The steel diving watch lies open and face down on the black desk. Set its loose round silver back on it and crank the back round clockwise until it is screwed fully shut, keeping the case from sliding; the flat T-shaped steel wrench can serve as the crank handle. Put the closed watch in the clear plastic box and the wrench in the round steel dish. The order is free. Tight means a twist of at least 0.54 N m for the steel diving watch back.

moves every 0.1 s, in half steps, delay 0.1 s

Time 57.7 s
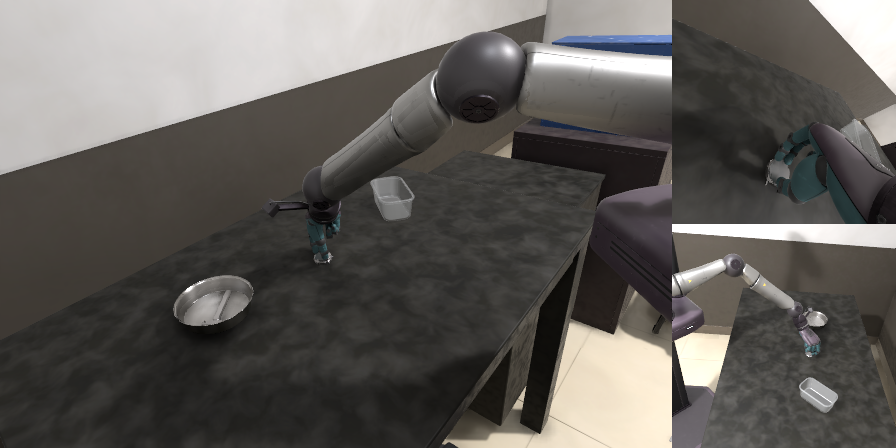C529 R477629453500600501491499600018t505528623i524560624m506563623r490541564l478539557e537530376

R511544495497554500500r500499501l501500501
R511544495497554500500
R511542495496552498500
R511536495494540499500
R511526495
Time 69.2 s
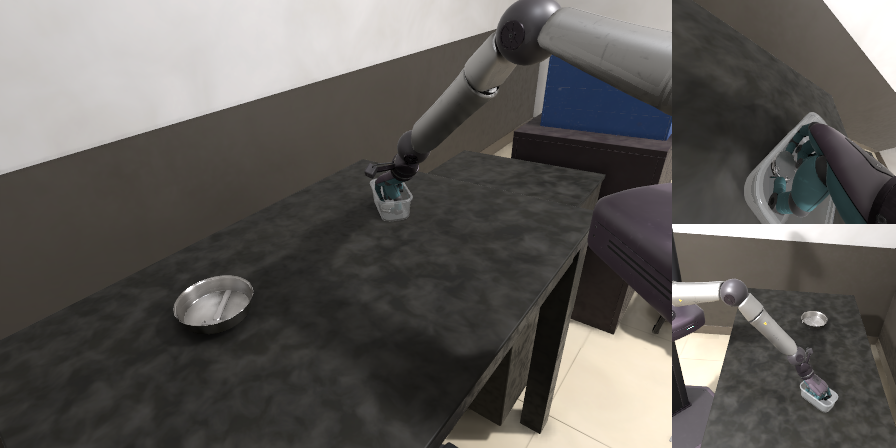C529 R522634506504600501458500591023t517521607i517572607m506545563r490543556l478542551e573522430

Rt499495500i500505500
Rt497494501i499507500m500499505r500498504l501498503
Rt500496500i499507500m500499506r500499504l500498504
Rt500498500i498506500m500500506r500498507l501498508
Rm500500506l500499507
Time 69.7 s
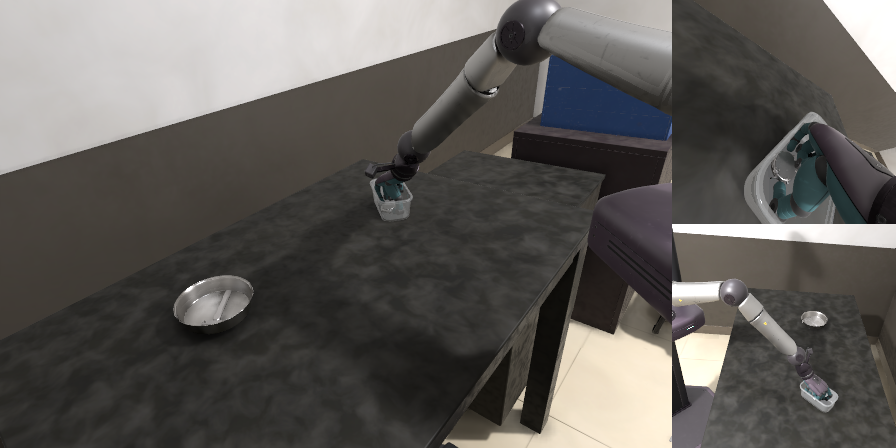C529 R522634506504600501458500591031t515515607i516579607m506544568r490541559l478540554e573522430

Rt501499500m500500505r500500503l500499507
Rm500499504r500500502l500500505
Ri499500501m500500502r500500502
hold
Ri500499501l501500502
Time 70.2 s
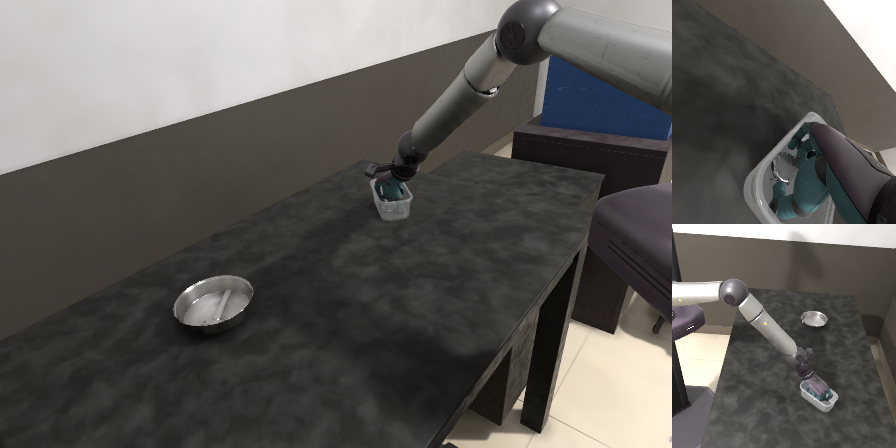C529 R522634507504600501458500591032t516515607i516581607m506544574r490541565l479539563e573522430

R500498497t501500500i500498501l500501500
R500486497
R502472499l500501499
R502450499i500499500
R503436498i500499499l500500498
R503428498500506503500t499501500
